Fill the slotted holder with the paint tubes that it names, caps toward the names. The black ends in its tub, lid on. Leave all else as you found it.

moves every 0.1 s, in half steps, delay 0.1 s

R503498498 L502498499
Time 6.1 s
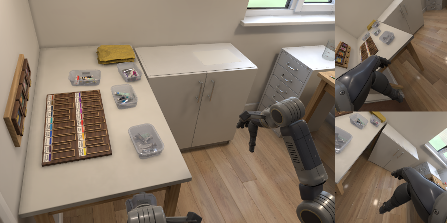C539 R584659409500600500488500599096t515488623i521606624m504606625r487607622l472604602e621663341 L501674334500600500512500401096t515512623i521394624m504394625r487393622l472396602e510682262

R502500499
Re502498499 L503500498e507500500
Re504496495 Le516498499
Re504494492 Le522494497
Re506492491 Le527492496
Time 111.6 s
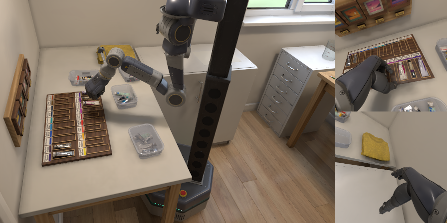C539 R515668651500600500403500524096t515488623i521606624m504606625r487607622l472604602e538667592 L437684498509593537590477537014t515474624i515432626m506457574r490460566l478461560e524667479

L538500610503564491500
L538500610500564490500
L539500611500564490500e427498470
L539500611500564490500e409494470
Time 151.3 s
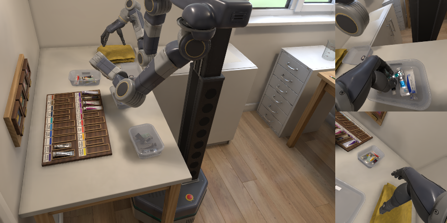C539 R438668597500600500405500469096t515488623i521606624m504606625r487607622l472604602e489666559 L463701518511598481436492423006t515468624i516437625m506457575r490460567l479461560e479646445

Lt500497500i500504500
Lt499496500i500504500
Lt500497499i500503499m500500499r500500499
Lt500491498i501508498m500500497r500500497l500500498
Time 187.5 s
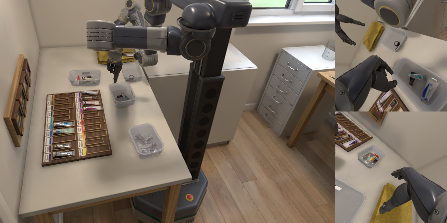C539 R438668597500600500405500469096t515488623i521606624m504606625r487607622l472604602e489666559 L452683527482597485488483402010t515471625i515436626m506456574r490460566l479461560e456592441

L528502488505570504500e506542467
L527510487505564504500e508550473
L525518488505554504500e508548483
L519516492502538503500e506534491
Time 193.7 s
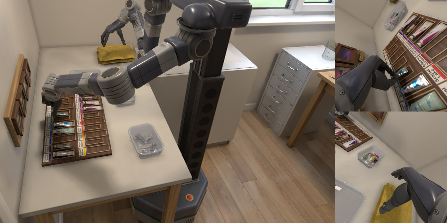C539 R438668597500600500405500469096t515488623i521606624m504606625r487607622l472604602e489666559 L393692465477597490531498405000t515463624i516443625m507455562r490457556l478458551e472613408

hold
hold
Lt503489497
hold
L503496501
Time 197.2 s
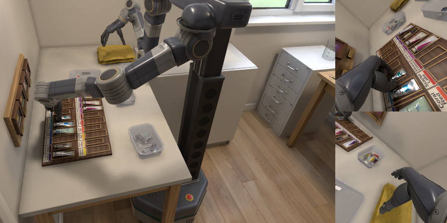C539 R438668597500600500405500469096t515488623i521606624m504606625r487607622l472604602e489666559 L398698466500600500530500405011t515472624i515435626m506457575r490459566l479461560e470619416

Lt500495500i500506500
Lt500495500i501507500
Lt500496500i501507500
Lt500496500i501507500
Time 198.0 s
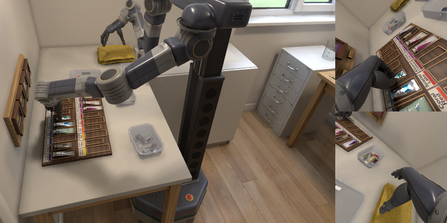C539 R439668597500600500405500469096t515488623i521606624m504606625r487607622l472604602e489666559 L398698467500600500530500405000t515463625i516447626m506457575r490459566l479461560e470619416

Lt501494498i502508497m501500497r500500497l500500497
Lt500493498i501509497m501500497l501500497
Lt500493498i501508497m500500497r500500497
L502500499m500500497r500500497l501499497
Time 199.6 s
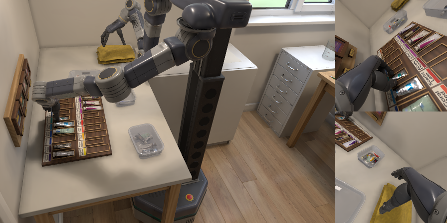C539 R438668597500600500405500469096t515488623i521606624m504606625r487607622l472604602e489666559 L395698466500600500530500405010t515471625i515436626m506457572r490459562l478461557e468619418

Lm500500502r500500502l500500502
hold
Lr500500502
Ll501500501
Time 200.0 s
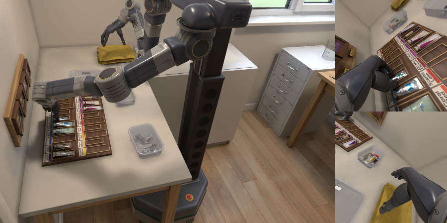C539 R438668597500600500405500469096t515488623i521606624m504606625r487607622l472604602e489666559 L395698466500600500530500405011t515472624i515435625m507457574r490460564l478461559e468619418

Lr500500502
hold
hold
hold
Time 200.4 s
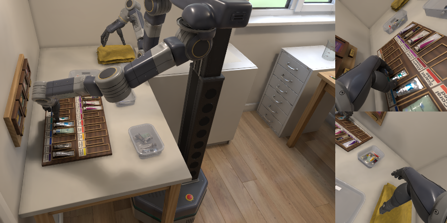C539 R438668597500600500405500469096t515488623i521606624m504606625r487607622l472604602e489666559 L395698466500600500530500405011t515472624i515435625m507457574r490460566l479461560e468619418

hold
hold
hold
L504490499
L503476501
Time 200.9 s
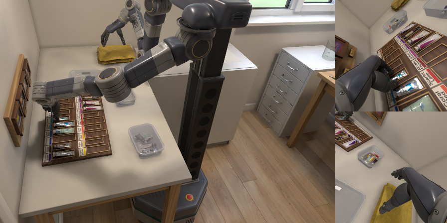C539 R438668597500600500405500469096t515488623i521606624m504606625r487607622l472604602e489666559 L395698466500600500530500405011t515472624i515435625m507457574r490460566l479461560e468619418

L506450508e499472481
L511432524501498502500e500456471
L523442555499492503500
L535462585498490504500
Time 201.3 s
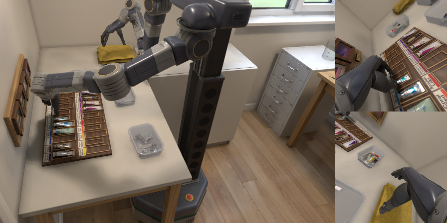C539 R438668597500600500405500469096t515488623i521606624m504606625r487607622l472604602e489666559 L396688468499600500530500405011t515472624i515435625m507457574r490460566l479461560e469613414

L547480601497488507500
L553492604497486507500e479456519
L557498599499486506500e472440533
L557498587499486506500e468430548
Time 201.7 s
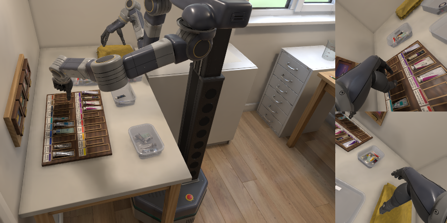C539 R438668597500600500405500469096t515488623i521606624m504606625r487607622l472604602e489666559 L405683489495600498539500408011t515472624i515435625m507457574r490460566l479461560e466604414

Re500502500 L552498566499488506500e470426556
L545498549498490504500
L541498540498490504500e483432564
L545500537499490503500e489464548
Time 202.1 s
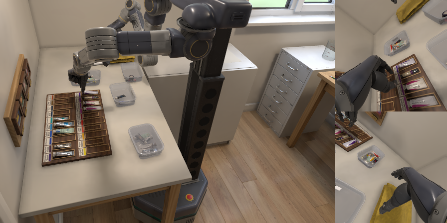C539 R438668597500600500405500469096t515488623i521606624m504606625r487607622l472604602e489666559 L415683504491600495546500411011t515472624i515435625m507457574r490460566l479461560e460587426

L548500532499490503500e497510507
L546500529499490503500e501546480
L550498527498490504500
L563498530496488505500
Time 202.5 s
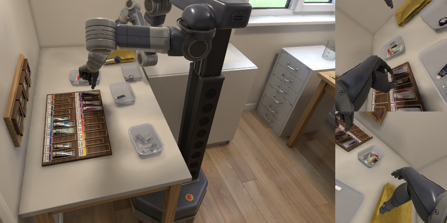C539 R438668597500600500405500469096t515488623i521606624m504606625r487607622l472604602e489667560 L426684513490599493553500415011t515472624i515435625m507457574r490460566l479461560e459590429

L577500528497486507500
L582500522497486507500e500546510
L583504512496486505500e499540520
L577512503496488505500e499538520
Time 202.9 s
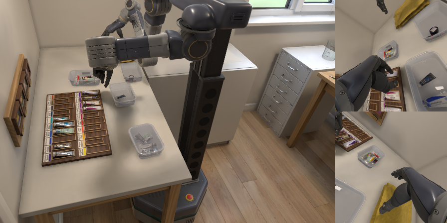C539 R438668597500600500405500469096t515488623i521606624m504606625r487607622l472604602e489666559 L442683518486598490561500421011t515472624i515435625m507457574r490460566l479461560e459601431

L563518496496492505500
L540516495498494504500
L519512497
hold
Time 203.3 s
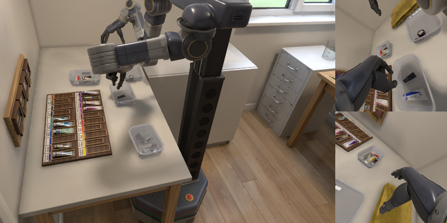C539 R438668597500600500405500469096t515488623i521606624m504606625r487607622l472604602e489667559 L454687518484598487566501425011t515472624i515435625m507457574r490460566l479461560e459607434

hold
L502498499
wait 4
L503500498
hold
hold
L502500499
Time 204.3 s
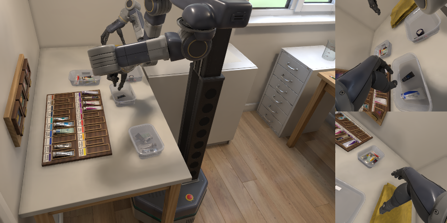C539 R438668597500600500405500469096t515488623i521606624m504606625r487607622l472604602e489667559 L454687517484598487566500425011t515472624i515435625m507457574r490460566l479461560e459607434

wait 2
L507488500500504500500
L514478503501512497500
L527478508504530495500e499468484
L541486514506548491500e499458484
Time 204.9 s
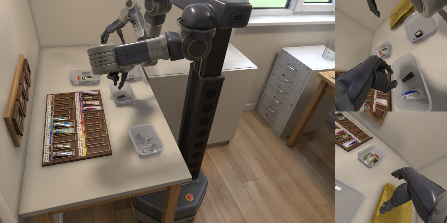C539 R438668597500600500405500469096t515488623i521606624m504606625r487607622l472604602e489667559 L456685518485598488560500420011t515472624i515435625m507457574r490460566l479461560e459603432

L548494518505560489500e496446493
L549498520504566488500e491428516
L547500516503568486500e490394553
L541500514503566486500
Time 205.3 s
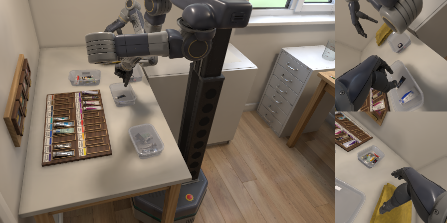C539 R438668597500600500405500469096t515488623i521606624m504606625r487607622l472604602e489666559 L464684522488599496525499403011t515472624i515435625m507457574r490460566l479461560e458594433

L527498511502548489500
L511494509503528493500
L508496504501520494500
L510498500499518496500e510472544
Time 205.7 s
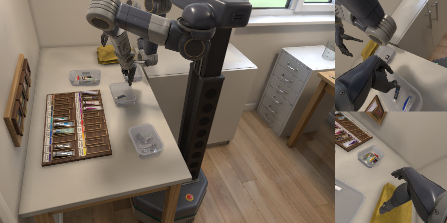C539 R438668598500600500405500469096t515488623i521606624m504606625r487607622l472604602e489666559 L470684525496600501488500401011t515472624i515435625m507457574r490460566l479461560e458572451

L510498500499518496500e502498513
L510500500498518497500e499504506
L510500500498522497500e502502513
L516500506498538494500e501506523
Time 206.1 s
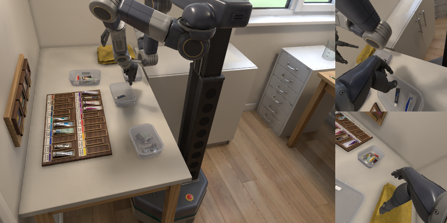C539 R438668597500600500405500469096t515488623i521606624m504606625r487607622l472604602e489666559 L472683525499600500473500404011t515472624i515435625m507457574r490460566l479461560e460569458

L519500507495558489500e500514532
L518500502492566488500e499522537
L514500500492568488500e496538537
L511498498491570490500e495546532
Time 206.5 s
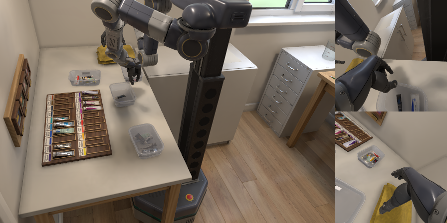C539 R438668597500600500405500469096t515488623i521606624m504606625r487607622l472604602e489666559 L476683526506600495435500424011t515472624i515435625m507457574r490460566l479461560e459574465

L507500496489570491500e495560532
L503500493487568495500e500560539
L498500489485568496500e505560540
L494498487486568497500e509558542
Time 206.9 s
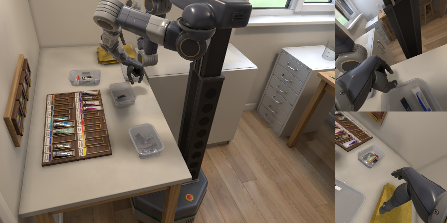C539 R438668597500600500405500469096t515488623i521606624m504606625r487607622l472604602e489666559 L476683525506598483406500467011t515472624i515435625m507457574r490460566l479461560e459587473

Re497500499 L492500484486568497500e514556546
L487500480486570500500e521540553
L482500476485570503500e525522555
L478500474486568505500e526506557
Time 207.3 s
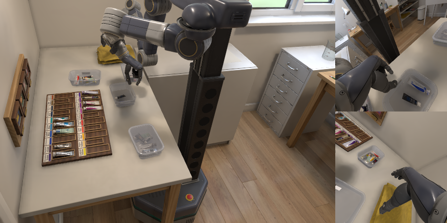C539 R438668597500600500405500469096t515488623i521606624m504606625r487607622l472604602e489666559 L472684521495596472402500518011t515472624i515435625m507457574r490460566l479461560e463595483

L475502474487568506500e525496548
L472508473488564508500e516508528
L474516472491556508500e508514516
L481518479494538506500
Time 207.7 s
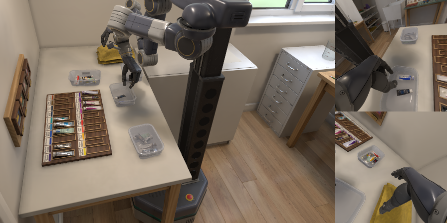C539 R439668597500600500405500469096t515488623i521606624m504606625r487607622l472604602e489666559 L465685516476593471422500563011t515472624i515435625m507457574r490460566l479461560e467596490

L489514488495520503500
L498508494498508501500
hold
hold
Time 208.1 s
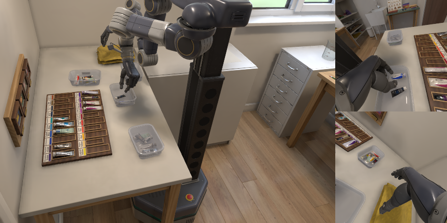C539 R438668597500600500405500469096t515488623i521606624m504606625r487607622l472604602e489666559 L463688513471591472432500573011t515472624i515435625m507457574r490460566l479461560e467597491

hold
hold
L494502502
L482506505
L468518510
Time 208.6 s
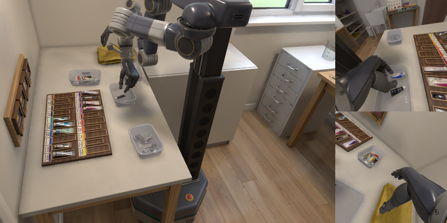C539 R438668597500600500405500469096t515488623i521606624m504606625r487607622l472604602e489666559 L461688514471591472432500573011t515472624i515435625m507457574r490460566l479461560e468598491

L460530512e514554510
L471542507500498500500e518556509
L488548501e522548514
L497542499
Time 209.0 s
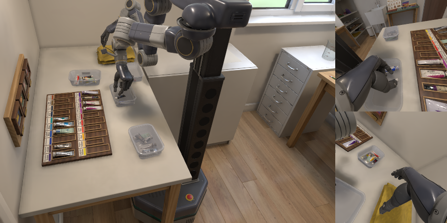C539 R438668597500600500405500469096t515488623i521606624m504606625r487607622l472604602e489666559 L454697516471592472431501572011t515472624i515435625m507457574r490460566l479461560e471609494

L502534499
L503522501
L503510501
L502504499
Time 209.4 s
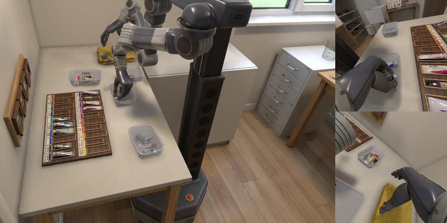C539 R439668597500600500405500469096t515488623i521606624m504606625r487607622l472604602e489666559 L454702516471591472431500572010t516471624i515435625m507457574r490460566l479461560e474613496

hold
Lt499496500i500505500
hold
Lt499495500i500506500
Lt499495500i501506500
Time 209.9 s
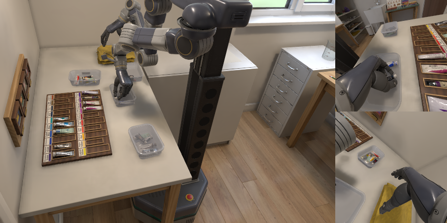C539 R439668597500600500405500469096t515488623i521606624m504606625r487607622l472604602e489666559 L454702516471591472431500573007t516469624i515438626m507457574r490460566l479461560e474613496

Lt499496500i501506500
Lt499495500i501506500
Lt499496498i500505498r500500499
Lt499492497i501508496m500500497r500500497l500500498
